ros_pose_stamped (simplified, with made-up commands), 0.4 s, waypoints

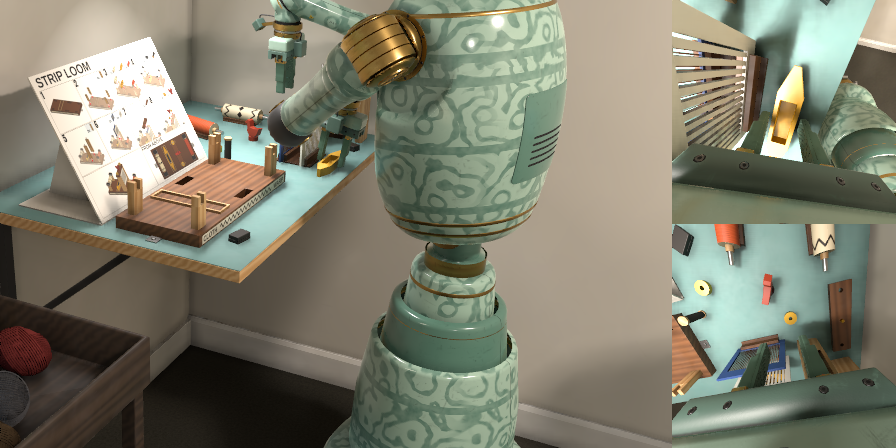R 579 -150 146, 0 -1 -100, 26 -97 1, 41. L 395 -101 23, 15 4 -99, -96 -25 -16, 40. Base. Camera -742 1544 741, 51 -76 -40, -81 -58 7
right_pose: {position: {x: 0.5795, y: -0.1504, z: 0.1462}, orientation: {x: 0.991, y: 0.132, z: -0.002, w: 0.003}}
right_gripper: {position: 0.0413}
left_pose: {position: {x: 0.3948, y: -0.1009, z: 0.0235}, orientation: {x: -0.790, y: 0.608, z: -0.046, w: 0.063}}
left_gripper: {position: 0.0404}
base: {forward: 0.0000, left: 0.0000, turn_left: 0.000}

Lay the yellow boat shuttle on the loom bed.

right_pose: {position: {x: 0.5793, y: -0.1502, z: 0.1462}, orientation: {x: 0.991, y: 0.132, z: -0.002, w: 0.003}}
left_pose: {position: {x: 0.3949, y: -0.1009, z: 0.0208}, orientation: {x: -0.790, y: 0.608, z: -0.047, w: 0.063}}
base: {forward: 0.0000, left: 0.0000, turn_left: -0.001}
